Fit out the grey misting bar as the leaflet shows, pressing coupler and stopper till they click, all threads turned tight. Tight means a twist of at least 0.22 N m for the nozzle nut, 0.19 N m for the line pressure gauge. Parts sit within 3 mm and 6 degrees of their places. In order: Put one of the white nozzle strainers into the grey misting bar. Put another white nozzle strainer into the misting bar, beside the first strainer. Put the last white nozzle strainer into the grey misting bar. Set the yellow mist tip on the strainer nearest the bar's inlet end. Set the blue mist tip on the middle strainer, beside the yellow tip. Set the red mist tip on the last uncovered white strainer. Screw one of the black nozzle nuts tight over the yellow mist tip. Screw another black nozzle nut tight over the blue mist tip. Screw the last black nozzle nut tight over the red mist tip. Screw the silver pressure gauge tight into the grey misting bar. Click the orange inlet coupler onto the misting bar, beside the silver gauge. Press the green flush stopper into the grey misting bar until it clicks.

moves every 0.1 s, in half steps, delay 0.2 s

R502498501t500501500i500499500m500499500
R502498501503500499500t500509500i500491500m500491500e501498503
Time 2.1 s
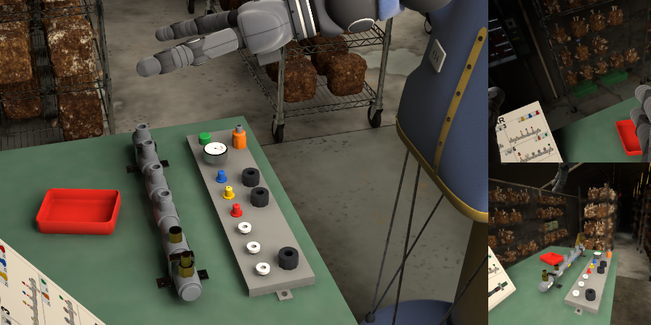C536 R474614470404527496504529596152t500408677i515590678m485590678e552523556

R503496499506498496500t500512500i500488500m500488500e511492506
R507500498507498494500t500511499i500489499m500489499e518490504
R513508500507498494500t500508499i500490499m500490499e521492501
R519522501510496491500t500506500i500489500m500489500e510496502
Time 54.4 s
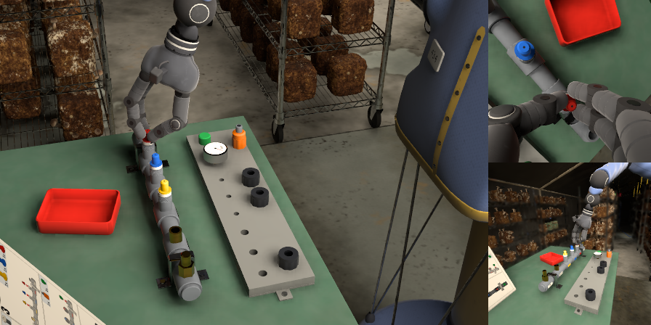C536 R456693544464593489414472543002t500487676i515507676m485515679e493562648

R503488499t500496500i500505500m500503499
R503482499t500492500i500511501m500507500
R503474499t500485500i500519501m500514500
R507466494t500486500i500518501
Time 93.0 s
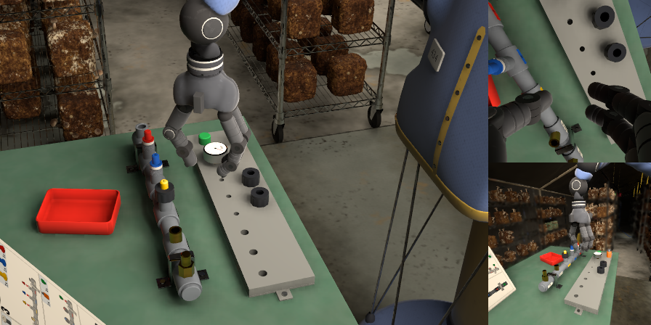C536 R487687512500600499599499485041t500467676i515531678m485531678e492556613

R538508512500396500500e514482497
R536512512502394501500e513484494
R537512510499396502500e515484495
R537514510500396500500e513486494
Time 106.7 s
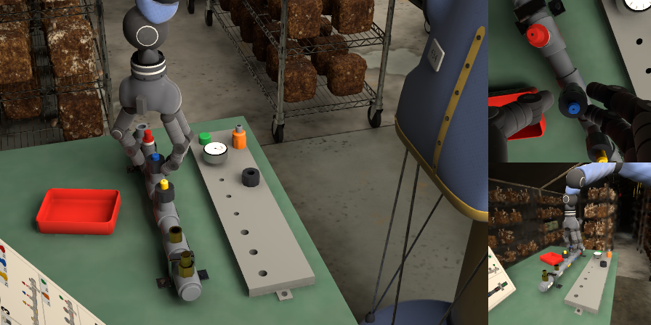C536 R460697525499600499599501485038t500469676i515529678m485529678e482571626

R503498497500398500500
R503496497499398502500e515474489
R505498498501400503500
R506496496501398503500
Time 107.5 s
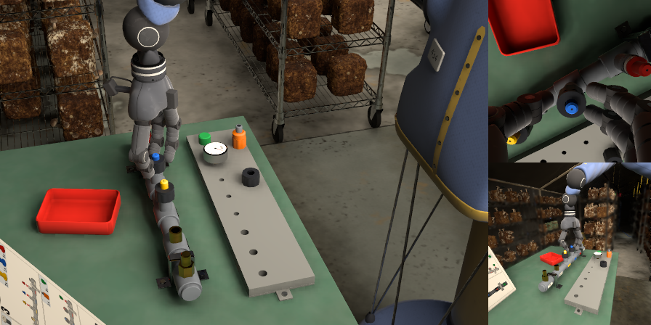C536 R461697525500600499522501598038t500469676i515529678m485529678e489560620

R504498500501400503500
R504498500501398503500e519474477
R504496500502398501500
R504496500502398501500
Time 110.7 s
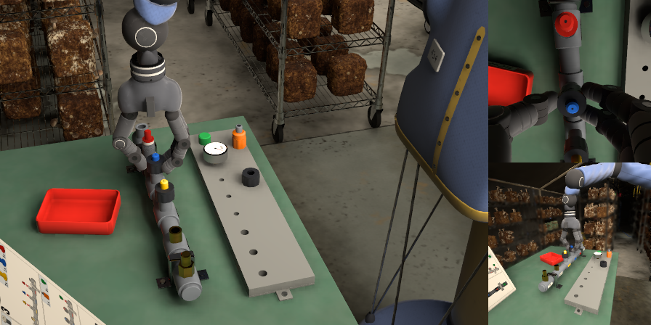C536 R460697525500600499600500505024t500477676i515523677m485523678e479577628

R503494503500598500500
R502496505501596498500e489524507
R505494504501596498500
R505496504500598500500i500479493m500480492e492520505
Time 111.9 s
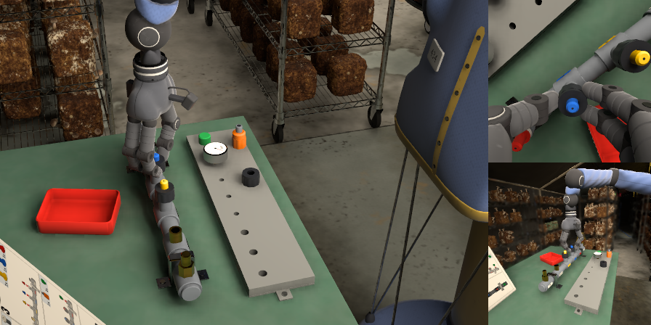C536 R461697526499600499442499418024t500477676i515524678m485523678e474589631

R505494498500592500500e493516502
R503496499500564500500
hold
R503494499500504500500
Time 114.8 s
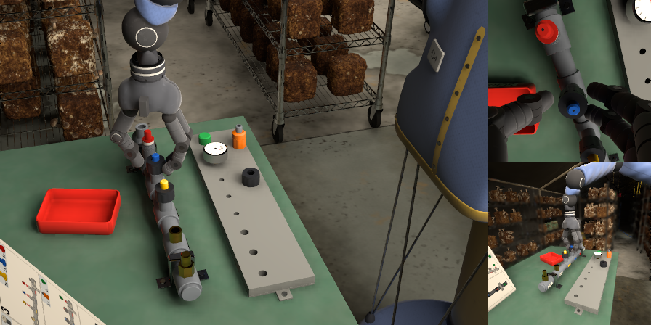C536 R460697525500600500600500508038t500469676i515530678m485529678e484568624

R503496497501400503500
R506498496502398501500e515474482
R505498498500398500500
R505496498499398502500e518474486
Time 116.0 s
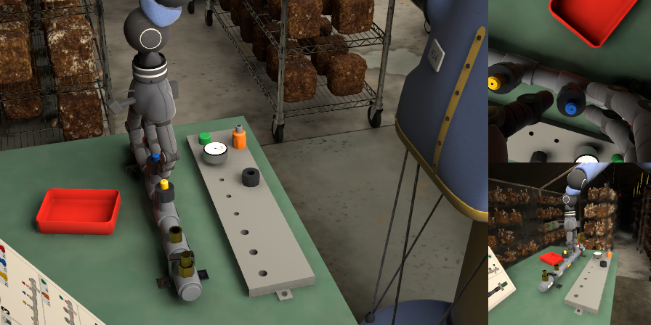C536 R461697525500600500439500579038t500469676i515530678m485529678e495551613

R504498501501400503500e522476476
R504498501502420501500
R503496499500460500500
R503498499
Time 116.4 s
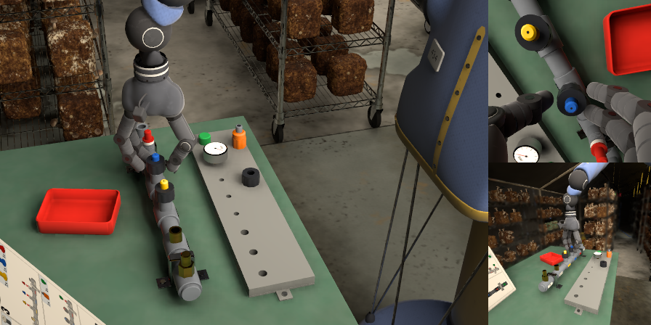C536 R462697525499600500401499514038t500469676i515530678m485529678e502544607

hold
hold
R503498497500518500500t500508500i500491500m500491500e476526519
R503498497500538500500t500511500i500488500m500488500e450556543
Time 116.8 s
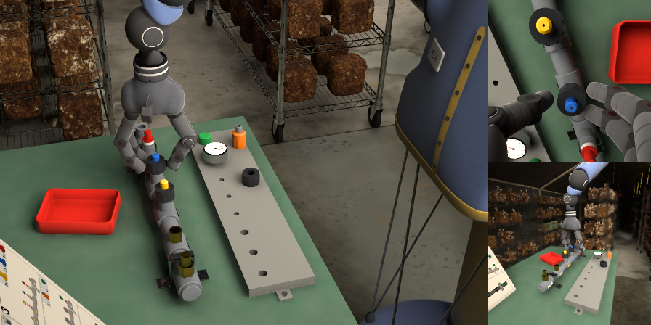C536 R462697525500600499400500509038t500469676i515530678m485529678e502544608

R501498498500566500500t500504500i500497499m500498499e427588564
R501498498501588498500t500503498i500496498m500496498e436582551
R501498496501598498500t500514494i500489495m500488495
R502496494500602500500t500524489i500482493m500482493
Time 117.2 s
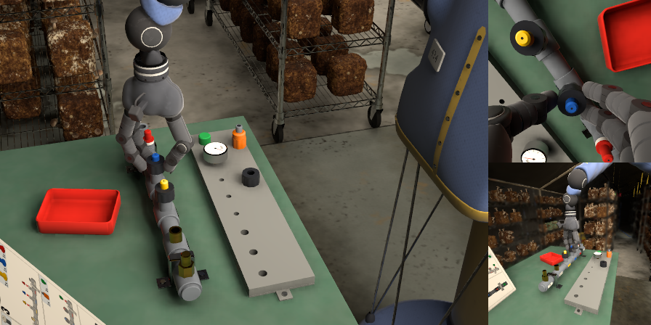C536 R462697525500600499410500543028t500474677i515525678m485525679e493553616

R501496496500602500500
R499496497500602500500t500525489i500480493m500481493e481532512
R499496497500600500500
R499496497500600500500e482528513
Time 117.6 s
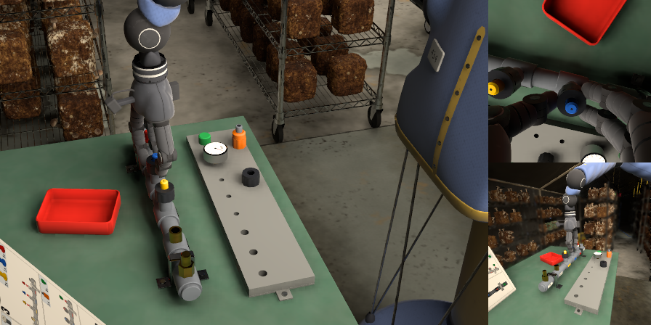C536 R461697525500600500471500596024t500476675i515523677m485522677e486565622

R498496499498602499500
R498496499498602499500
R497496501498600499500e485528516
R497496501500594500500
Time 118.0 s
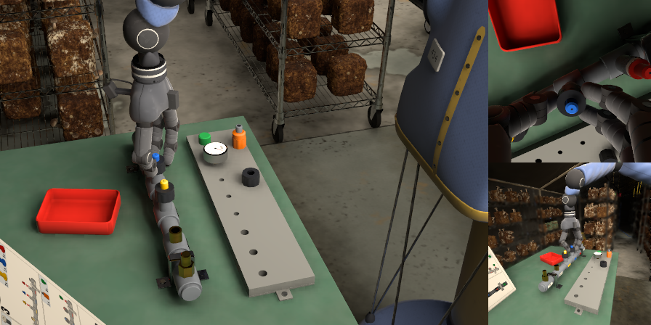C536 R461697525500600500535500593024t500476675i515523677m485522677e483569624

R497496501500592500500e491520507
R497496503500592500500e495510507
R499496504500596500500
R499496504500600500500e489522511
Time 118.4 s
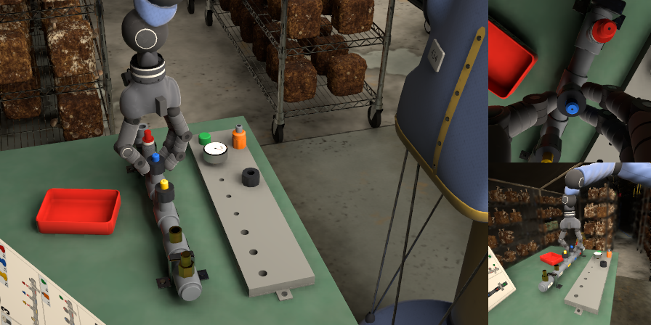C536 R461697525500600499587500549024t500476675i515523677m485522677e481574626

R500496504498602499500
R500496504500600500500e489524513
R502496505500598500500
R502496505500598500500e490522509
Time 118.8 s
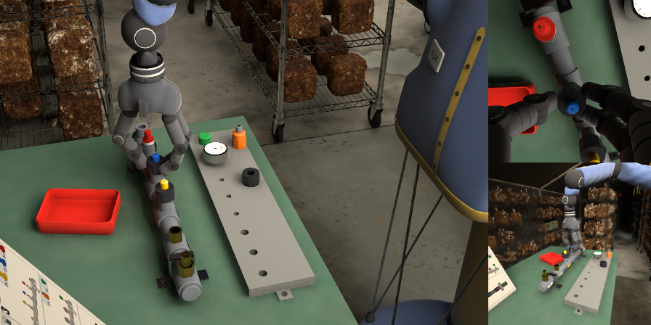C536 R460697525500600499595499470024t500477675i515523677m485523678e478579629

R504496506500598500500
R505496504500596500500
R505496504500596500500e492522505
R505496504501596498500
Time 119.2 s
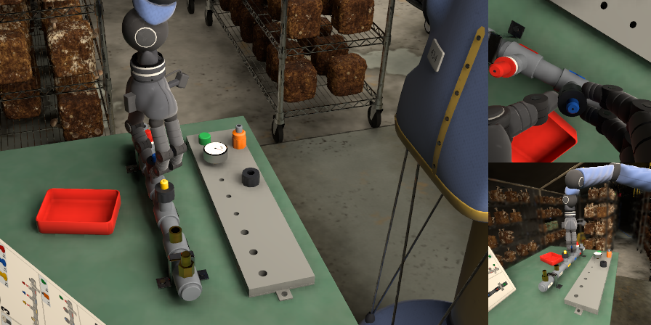C536 R460698526500600499559499419024t500477675i515523678m485523678e477583630

R506496502501598498500e492520499
R506496502500596500500
R506496500500596500500
R506496500501598498500e492520499
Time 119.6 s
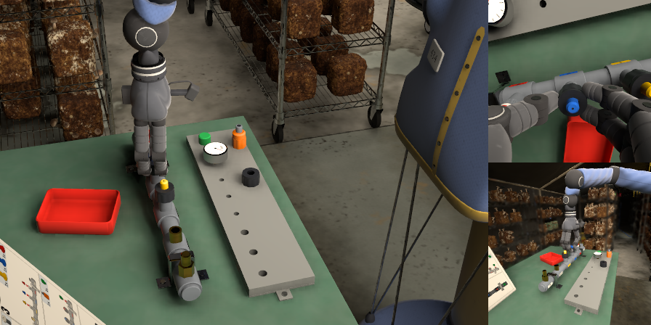C536 R461698526500600499492499400024t500477675i515524678m485523678e475587631

R506496500501596498500
R505496498500594500500e499502497
R505496498500592500500e507480492
R505496498501582498500
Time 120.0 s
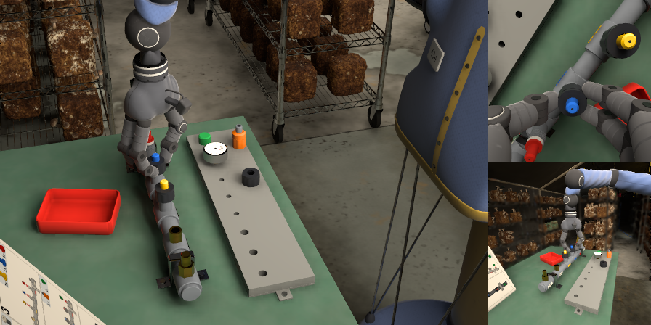C536 R461698526499600499429499430024t500477675i515524678m485523678e473591632

R503496499501550498500
R503496499
hold
hold
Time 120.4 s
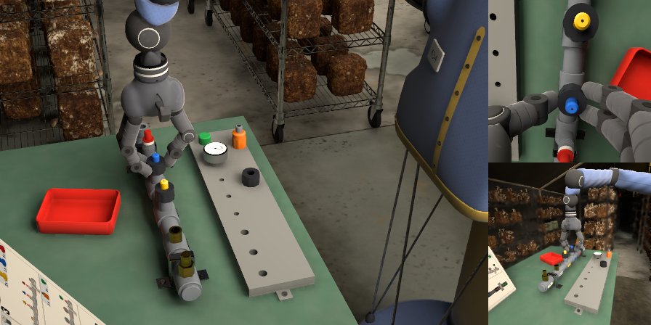C536 R462698526500600499405499470024t500477675i515524678m485523678e474590631

R503496499500504500500t500517493i500485495m500486495e505486498
R503496499500506500500t500505498i500496499m500496499e508478496
R503496499502490501500t500499500i500501500m500501500e506484496
R502496501502468501500t500498500i500502500m500502500
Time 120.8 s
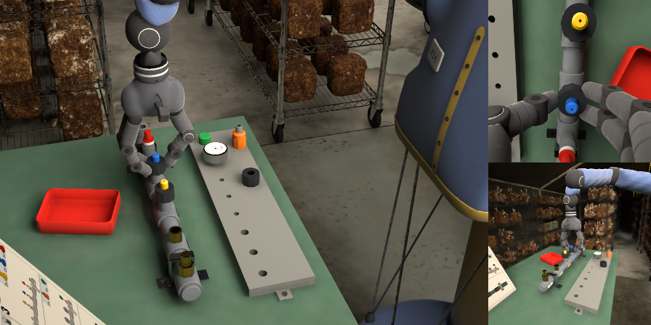C536 R462698526499600499404499472024t500477675i515524678m485523678e474589631

R502496501500438500500t500497500i500503500m500503500
R502496501500416500500t500497500i500503500m500503500e506484500
R502498501502406501500
R503496499502404501500e508480496
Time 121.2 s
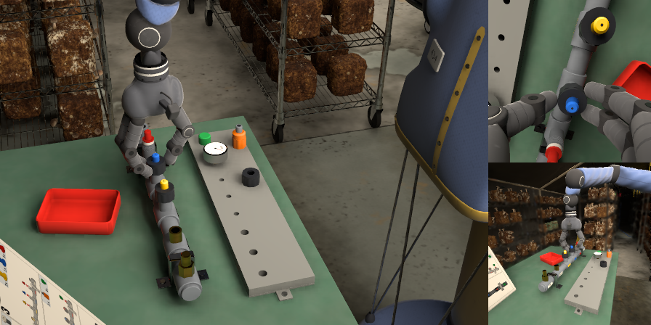C536 R461697526500600499417499444031t500473676i515528678m485526678e476586630

R500498500502402501500m500502500
R498496499499404502500t500499500e510480497
R498498499499402502500
R501496498502402501500t500498501e508480495
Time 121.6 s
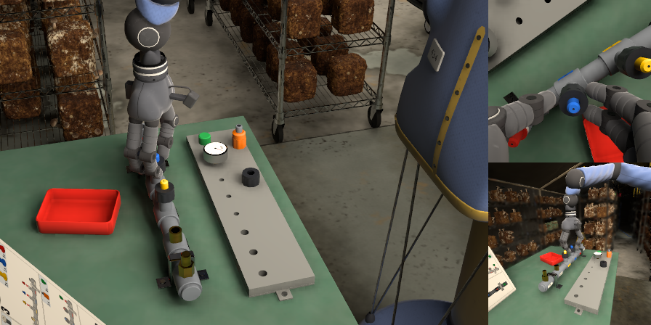C536 R461697526500600500474500403035t500472676i515529678m485528678e477581629

R501498498502404501500
R501496496502402501500e512476492
R501498498499400502500
R499496497499400502500e512478492
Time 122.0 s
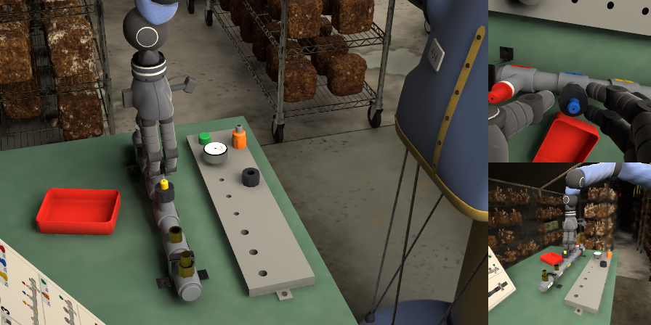C536 R461698526500600500552500415037t500470677i515529678m485529678e480575627

R499498497502400501500
R502498494502400501500e513476483
R502498494501400503500
R501496496499400502500
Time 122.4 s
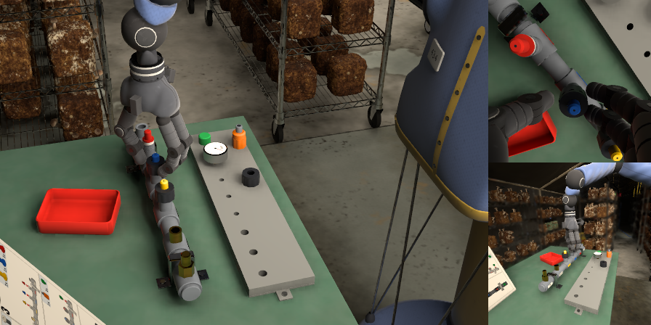C536 R460698526500600500593500463037t500469677i515529678m485529678e482571626

R503496497500400500500e513476488
R503496497502406501500
R504496495501440503500
R503498497499478502500
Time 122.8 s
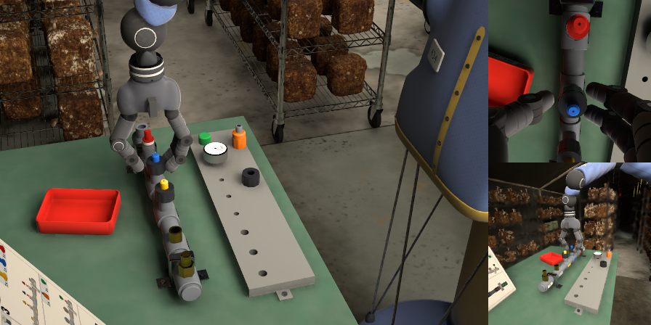C536 R460697525500600500590500543037t500469677i515529678m485529678e487563621

hold
R502498501
R503496499500502500500t500504500i500495500m500496500
R503496499500508500500t500512500i500489500m500488500
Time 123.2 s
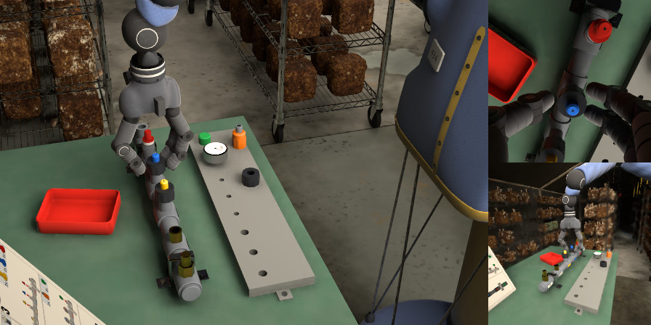C536 R460697525500600499586501551037t500469677i515529678m485529678e487563622

R503498499500518500500t500506498i500495499m500495499
R503498499500532500500t500513495i500489496m500489496
R500498500500546500500t500522490i500483493m500482493e490516505
R500498500500570500500t500524490i500481493m500481493
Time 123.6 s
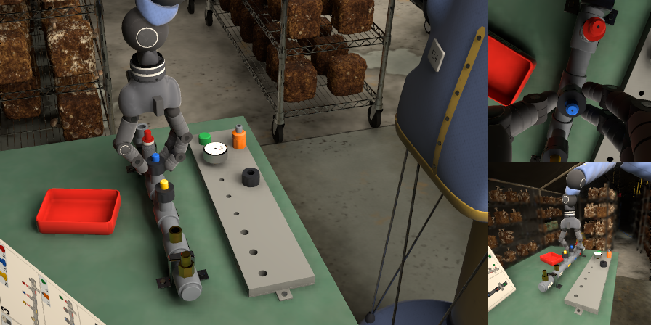C536 R460697525500600499590501543027t500475676i515524678m485525678e487563622

R502496501500590500500t500524490i500480493m500479493e485526511
R502496501498598499500
R502496501498598499500e484528513
R502496501500598500500
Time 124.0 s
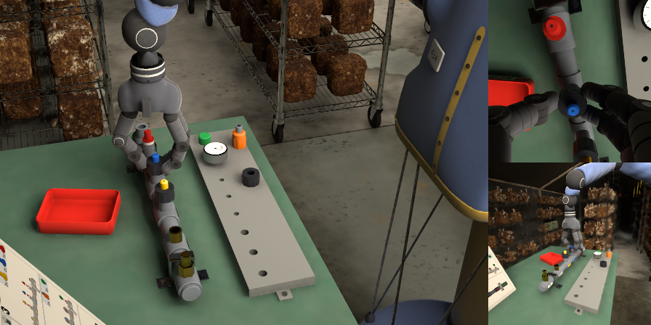C536 R460698525500600500600500490024t500477675i515523678m485524678e484567624

R502496501500598500500e486526510
R502496501500600500500
R504496501498600499500e488528510
R502496501498598499500
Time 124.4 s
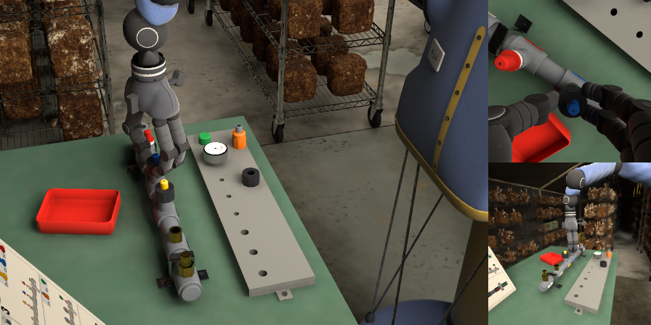C536 R461698526499600499561500421024t500478675i515523678m485524678e481574627

R503496499500598500500
R503496499501598498500e488526504
R503496499501590498500
R503496499500576500500e495510502
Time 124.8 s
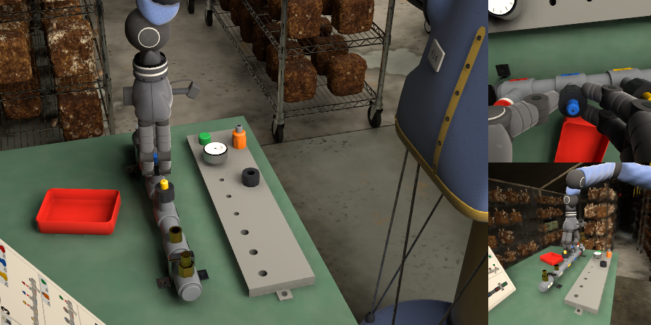C536 R461698526500600499494499400024t500478675i515523678m485524678e478579629

R502496501500564500500e506484496
R502496501500552500500e508480495
R502496501500536500500
hold
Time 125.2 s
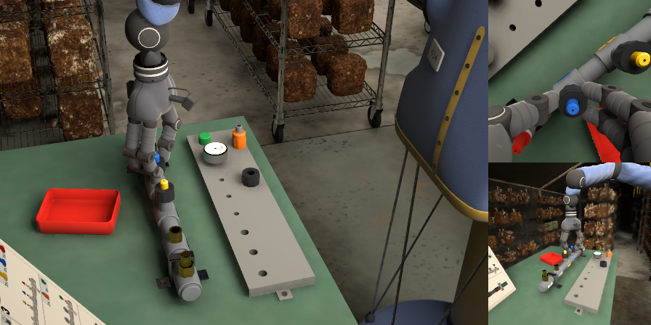C536 R462698526500600499452499412024t500478675i515523678m485524678e478579629

Rm500478491
hold
Rt500522491i500481493m500479492
Rt500511496i500491497m500490497
R499494502t500499500i500500501m500500501
Rt500498500i500502500m500501500
R500494500t500498500i500502500m500502500
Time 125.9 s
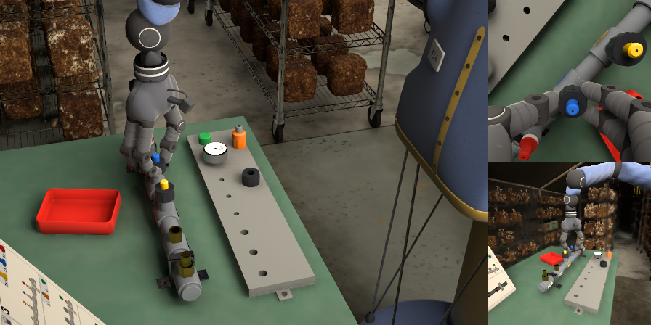C536 R462698526500600499444499417024t500477676i515523678m485525678e479578629

R502488501t500497500i500503499m500504500
R503478499t500493500i500506499m500506500
R504470500i500506499m500504499
R503464499i500504500
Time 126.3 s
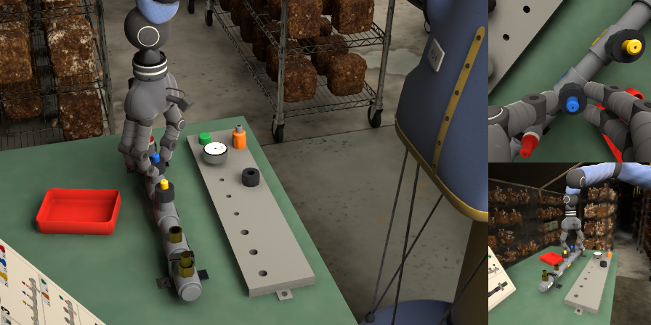C536 R461697526500600499443499418031t500474676i515527679m485528679e479578629

R505464498500492500500t500498501i500501500m500501500
R509470499502480501500e513478500
R518476503502458501500e515474501
R528480504502432501500e515474506
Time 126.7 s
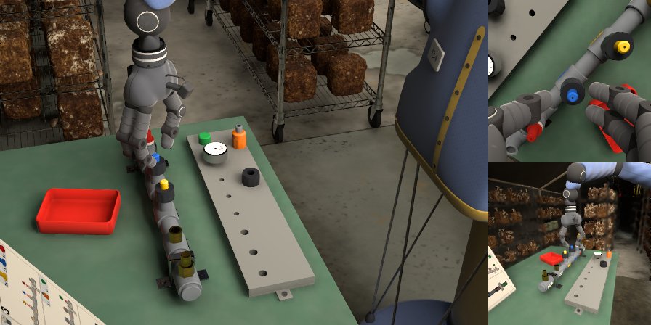C536 R462690526500600499444499417042t500468676i515532678m485531678e481574630

R536486507499414502500e515476510
R540492508499400502500e516476508
R541496509502394501500e517476506
R540498507502394501500e516480504
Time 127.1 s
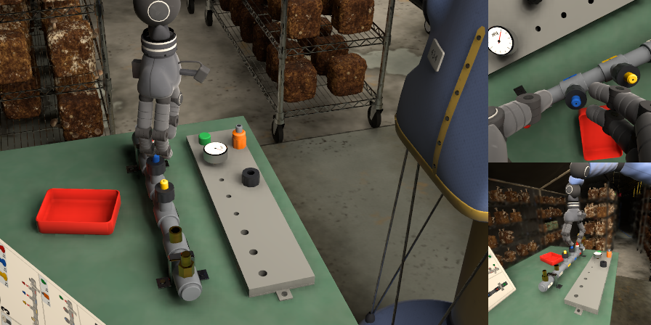C536 R466686527499600499486499401043t500467677i515532678m485532678e485568631

R540502507502394501500e513482505
R540502508502394501500e513480505
R540504507500392500500e513482505
R540506507500394500500e513484505
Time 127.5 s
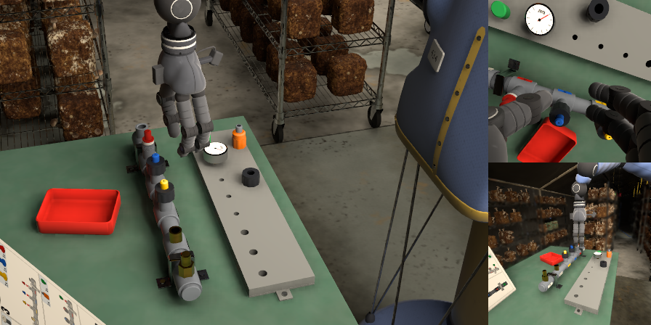C536 R475686529499600499560500420043t500467677i515532678m485532678e489563632

R541506509502392501500e511484504
R540506508501394503500e510486502
R538508506500394500500e510486502
R540510508500394500500e511488500
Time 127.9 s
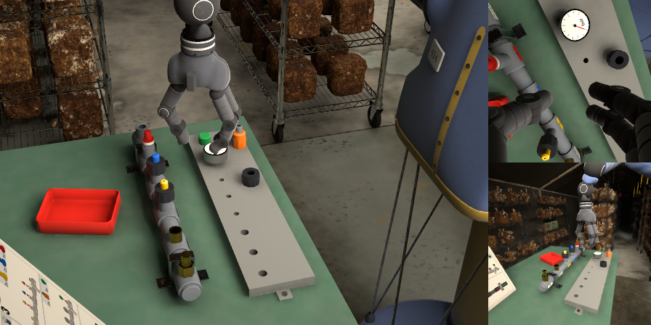C536 R483688531500600499599500487043t500467677i515532678m485532678e492558632

R538510508502394501500e509488499
R538512508502394501500e508490496
R538514506500394500500e508490496
R538514506500394500500e506492496
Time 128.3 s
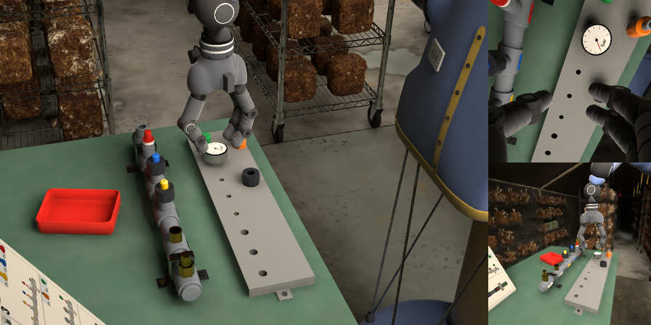C536 R491690533500600499580501561043t500467677i515532678m485532678e495554632

R536514507500392500500e505492493
R536518507500392500500e504494491
R534520506500394500500e502496490
R530522505502396501500e499500487
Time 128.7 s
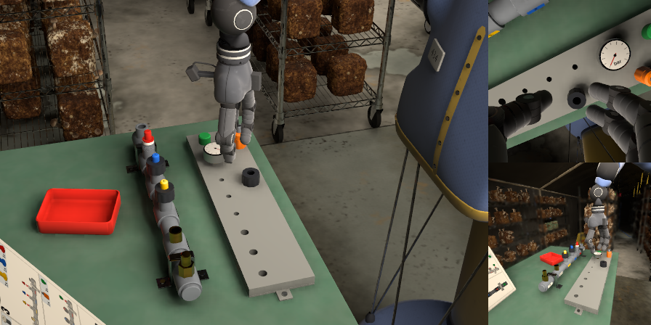C536 R498694535501600499513501599043t500467677i515532678m485532678e497551630

R525520503502396501500e497502486
R520520503500400500500e498502489
R515518501500408500500e497502490
R510514502500428500500e495504492
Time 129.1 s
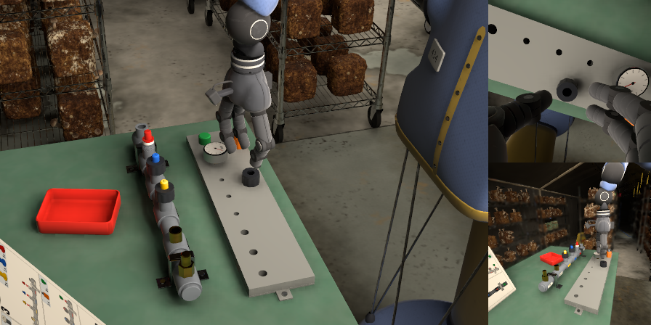C536 R505699536501600500432500574043t500467677i515532678m485532678e497550625

R506512500500452500500e494506493
R503506499500474500500
R503502499
hold
